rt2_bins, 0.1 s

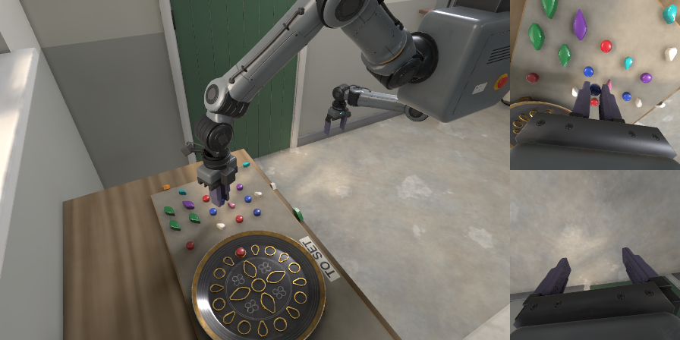R 528 -81 577, 0 0 -100, 0 100 0, 94. L 68 744 850, 0 1 -100, 40 -92 0, 20. Base. Camera -474 922 1410, 68 -36 -64, -47 -88 -1

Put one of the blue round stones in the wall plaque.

0 128 128 128 128 128 128 0 109 124 128 128 128 134 208 128 128 128
